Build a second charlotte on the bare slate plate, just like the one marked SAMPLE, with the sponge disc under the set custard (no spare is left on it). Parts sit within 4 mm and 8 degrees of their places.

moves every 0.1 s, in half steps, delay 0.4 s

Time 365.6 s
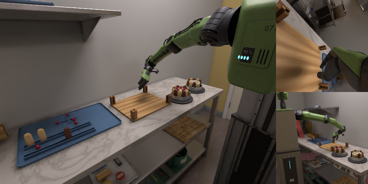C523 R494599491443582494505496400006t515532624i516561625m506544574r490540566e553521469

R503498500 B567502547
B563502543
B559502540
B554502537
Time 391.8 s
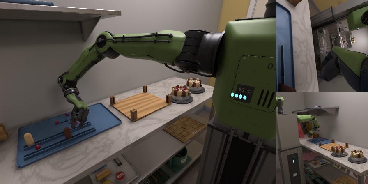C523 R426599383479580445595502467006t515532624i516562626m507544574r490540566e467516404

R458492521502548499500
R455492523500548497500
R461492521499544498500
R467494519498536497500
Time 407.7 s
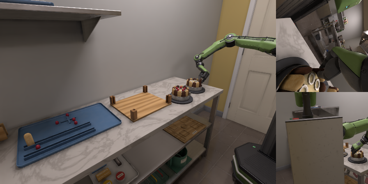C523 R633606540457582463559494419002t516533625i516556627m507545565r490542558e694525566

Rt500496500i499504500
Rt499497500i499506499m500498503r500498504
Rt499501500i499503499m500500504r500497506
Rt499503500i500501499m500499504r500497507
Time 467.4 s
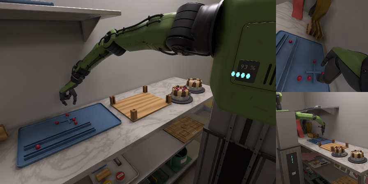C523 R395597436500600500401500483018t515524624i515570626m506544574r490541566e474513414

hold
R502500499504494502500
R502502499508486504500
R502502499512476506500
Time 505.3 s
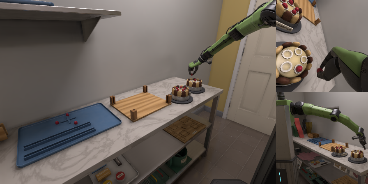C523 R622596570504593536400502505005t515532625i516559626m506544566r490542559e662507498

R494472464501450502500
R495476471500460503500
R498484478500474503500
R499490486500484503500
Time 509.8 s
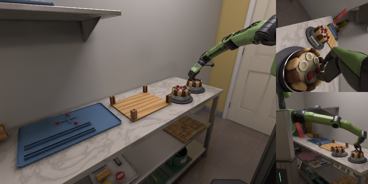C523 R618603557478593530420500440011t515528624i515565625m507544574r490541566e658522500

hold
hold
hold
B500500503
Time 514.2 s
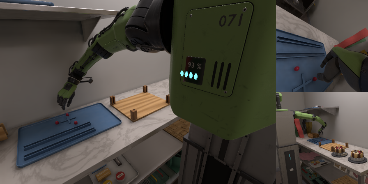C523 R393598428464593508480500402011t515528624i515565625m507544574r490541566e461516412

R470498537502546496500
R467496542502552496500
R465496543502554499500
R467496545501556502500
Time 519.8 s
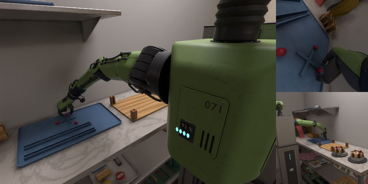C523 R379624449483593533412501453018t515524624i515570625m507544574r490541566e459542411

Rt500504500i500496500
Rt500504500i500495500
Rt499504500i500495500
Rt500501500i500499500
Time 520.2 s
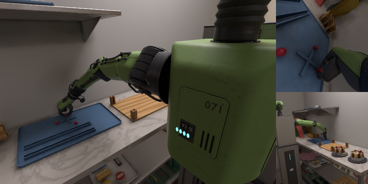C523 R379624449483593533412501453009t515530624i515565625m507544574r490541566e459542411

Rt501505498i501495498m500499499r500500499
Rt501506498m500500497r500500497
Rt501508498i501493498
Rm500500497r500500497
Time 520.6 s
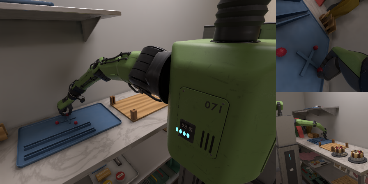C523 R379623449483593533412501453005t515533625i515562626m507544574r490541566e459542411

Rm500500497r500500497
Rt500506498m500500497
Rm500500497r500501498
R500492500e500494500
R500480500e500480500
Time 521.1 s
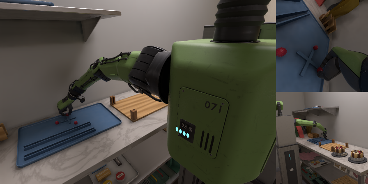C523 R379624449483593533412501453004t515534624i515561625m507544571r490541563e459542411

R502464499e500466500
R502452499e500456500
R502444499e497450500
R502444499e496452498
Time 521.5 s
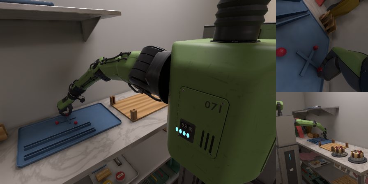C523 R379623449483593533412501453004t515534624i515561625m507544568r490541560e459542411

R502448499e497452500
R503450498e500454500
R503452498e500456500
R503452498e500456500
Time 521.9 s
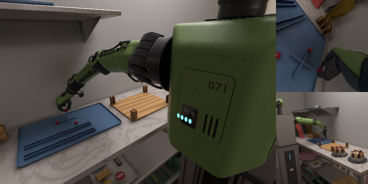C523 R379614449483593533412501453004t515534624i515561625m507544567r490542560e458533410

R503454498e500456500
R503454498e500456500
R502456496e501456502
R502466496e504462502
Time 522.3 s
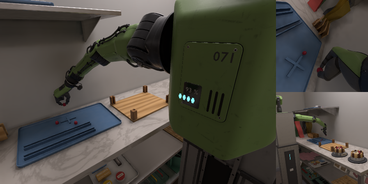C523 R379603449483593533412501452004t515534624i515561625m507544567r490542560e458523410

R503480498e504476502
hold
hold
hold
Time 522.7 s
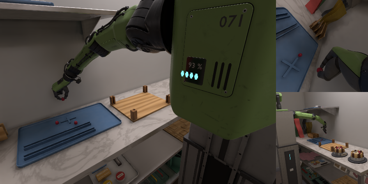C523 R379593449483593533412501453004t515534624i515561625m507544567r490542560e458513410

hold
Rt502507499m500500499r500500499
B499500498
B495500490
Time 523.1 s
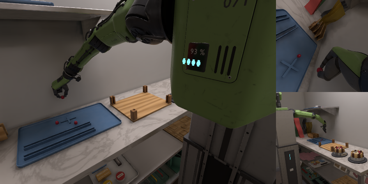C523 R379591449483593533412501453004t515534624i515561625m507544567r490542560e459510411

B488500478
R504500505 B480501464
R508498507 B473501452
R509498508 B468502442
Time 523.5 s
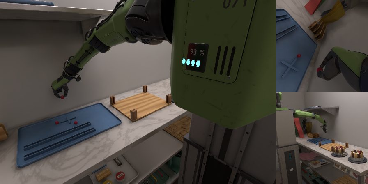C523 R379591449483593533412501453004t516534625i515561625m507544567r490542559e459510411

R505498503498500501500 B463502434
B460503428
B457503425
R503498500 B456503422
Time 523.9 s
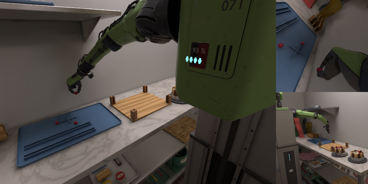C523 R398591469486593535408501462004t516534625i515561625m507544566r490542559e474510423

B456503423
B458503425
Rt500507498 B461503430
B465502438
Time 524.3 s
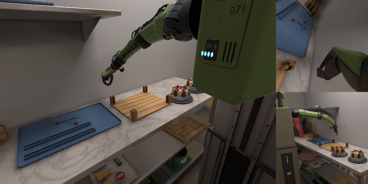C523 R447591506494593537402500482004t516534625i515561625m507544566r490542559e512510445

R496498498 B469502447
B475502457
R496500498 B482501467
R493500498 B489501482
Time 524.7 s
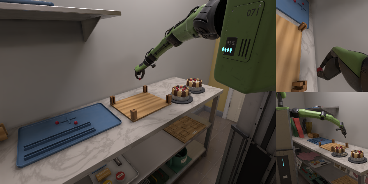C523 R507591533502593537400500504004t516534625i515561625m507544566r490542559e556510460

B495501491
R492498499 B499501487
B501501470
R504500502 B501501453
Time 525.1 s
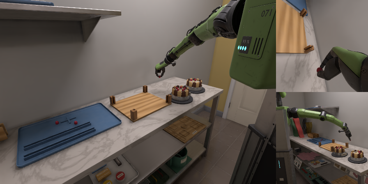C523 R546591543506593537402500518004t516534625i515561625m507544566r490542559e584510463

B500501445
R507500499 B500501448
B500501461
B500501480
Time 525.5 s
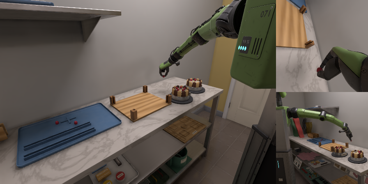C523 R555591545509593536403501523004t516534625i515561625m507544566r490542559e591510464

R492498499
R493500501
hold
hold
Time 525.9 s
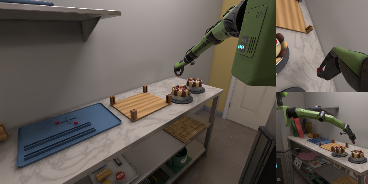C523 R588591549514593534407500537004t516534625i515561625m507544566r490542559e610510463

hold
R520504502500510500500 B500500500
R541508506500520500500
R569514506500532500500
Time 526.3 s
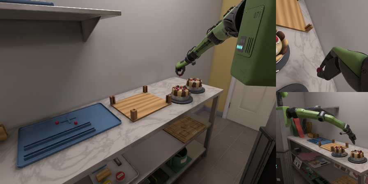C523 R588591549514593535407500537004t516534625i515561625m507544566r490542559e611510463

R587518507500540500500
R588518504500540500500
R577514503500536500500
R554510500500524500500
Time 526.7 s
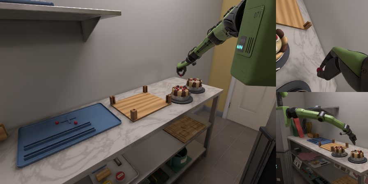C523 R593592550517593533410500544004t516534625i515561625m507544566r490542559e612510463

R530506499502514499500
R513502500
R504500499500502500500
hold
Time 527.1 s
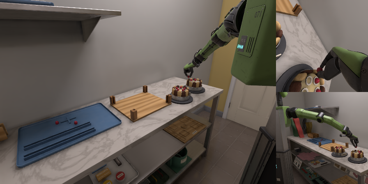C523 R611595551525593527426500567004t516534625i515561625m507544566r490542559e616512461

hold
R501508494
R502516490
R502516490
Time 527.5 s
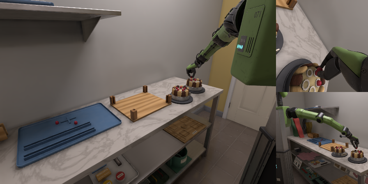C523 R615596550527593526430500572004t516534625i515561625m507544566r490542559e617513461

R502512493
hold
hold
hold
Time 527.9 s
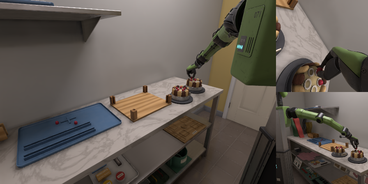C523 R615598549527593526430500572004t516534625i515561625m507544566r490542559e618514460

R500504500
R500516500e500516500
R500528500e500528500
R500530500e500530500
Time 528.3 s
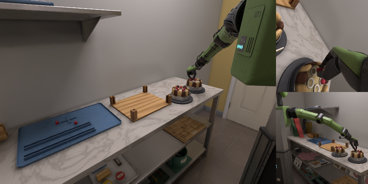C523 R616600548526593526430500572004t516534625i515561625m507544566r490542559e619515460

R500520500e500520500
hold
hold
hold
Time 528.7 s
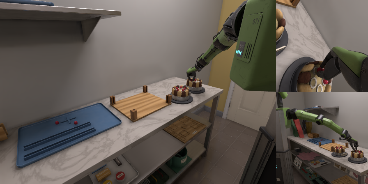C523 R616604548526593526430500572004t516534625i515561625m507544566r490542559e619518460

hold
Rt499507498i501494499
Rt500503499i501497499
Rt500499500i500500499
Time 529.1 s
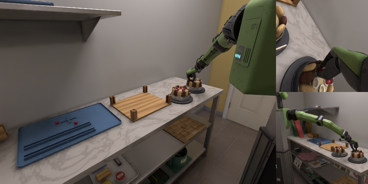C523 R616606548527593526430500572004t516534625i515561625m507544566r490542559e619520460

Rt501498500i500501500
Rt500497500i499503500
Rt500497500i499504500
Rt500496500
Ri500501500m500500502r500499503
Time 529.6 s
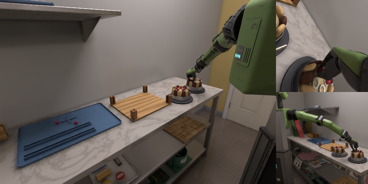C523 R616606548526593526430500572005t515533625i516562625m507544566r490542559e619520460

Ri500499500m499501504r500499505
Rr500499505
Rt500501500m500501503r500500504
Rm500500502
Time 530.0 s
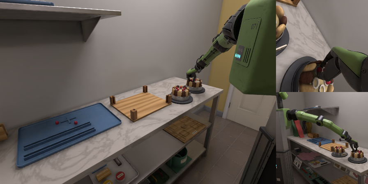C523 R616606548526593526430500572010t515530625i515566625m507544566r490542559e619520460

Rm500500502
Rm500500502r500500501
Rm500500502
hold
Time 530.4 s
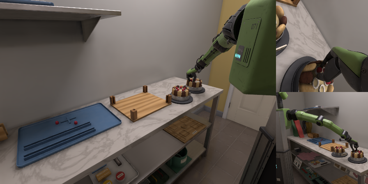C523 R616606548526593526430500572012t515528625i515565625m506545570r490540565e619520460

R503498500m500499501
Rm500499501
R502500499
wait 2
R500498500
R500488500e500486500
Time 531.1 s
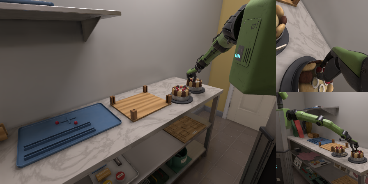C523 R616606548526593526430500572010t515529625i515565625m506544574r490540566e619521460

R500470500e500470500
R499458498e500458500
R500460497e500458500
R500470497e502470499
hold
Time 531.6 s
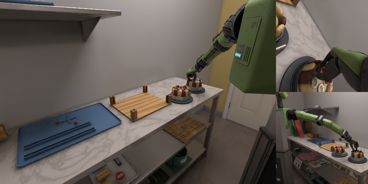C523 R616604549527593526430500572010t515529625i515565625m506544574r490540566e619520460

hold
hold
hold
hold
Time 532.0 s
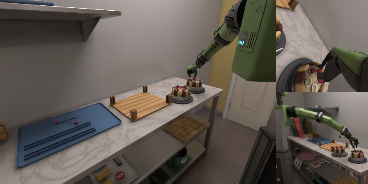C523 R616596548526593526430500572010t515529625i515565625m506544574r490540566e619512460

hold
B501500505
B504500515
B506500526
R492498499 B508500534
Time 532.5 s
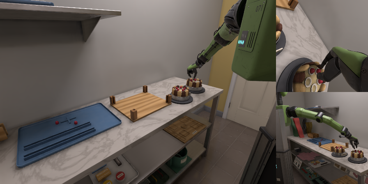C523 R616597548526593526430500572010t515529625i515565625m506544574r490540566e619512460

B510500543
B512501551
R497500500 B514501559
B516501565
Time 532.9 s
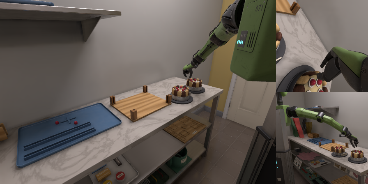C523 R603597549525593527427500568010t515529625i515565625m506544574r490540566e613512461

R496498498 B517501570
B518501576
B519501579
B519501581
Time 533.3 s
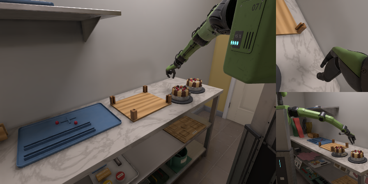C523 R563597548520593531417500555010t515529625i515565625m506544574r490540566e589511462

R499498498 B520502582
B520502583
B519502580
B518501576
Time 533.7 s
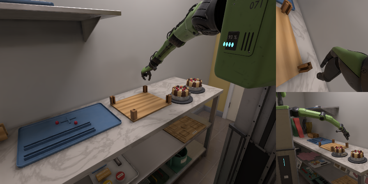C523 R509597536513593535406500535010t515529625i515565625m506544574r490540566e554511458

B517501572
B517501569
R502500499 B515501564
R502500499 B513501556
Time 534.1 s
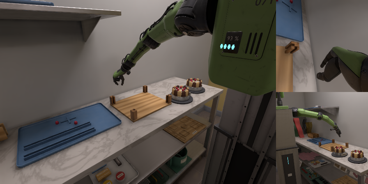C523 R454597508504593537401500511010t515529625i515565625m506544574r490540566e517511444

B511501548
R505498503 B509501539
B507501530
R502500503 B505501520
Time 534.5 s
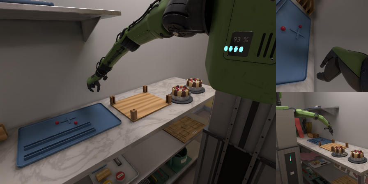C523 R417597477497593537400500492010t515529625i515565625m506544574r490540566e490511426

B503500510
R502500503
hold
hold
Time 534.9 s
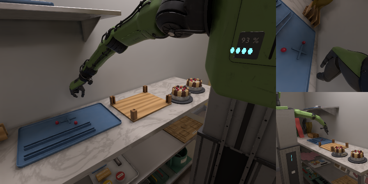C523 R399596458493593536402500481010t515529625i515565625m506544574r490540566e476511413

hold
hold
R500500487495496497500t500495499i500504500
R502500470488490494500i500505500
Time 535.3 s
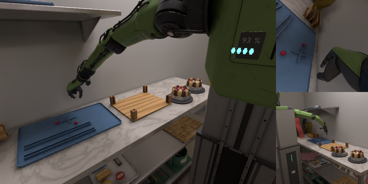C523 R398597456492593536402500480010t515529625i515565625m506544574r490540566e474511411

R502502452481484492500t500495500
R503502436477480490500
R506504424471478490500
R511504417468478489500
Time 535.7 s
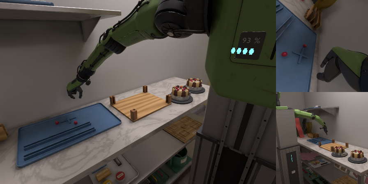C523 R398597454493594534403501478013t515527624i515566625m506544574r490540566e474511411

R512504426473480491500
R511504440479484493500
R509504457485488497500
R507502474490494498500
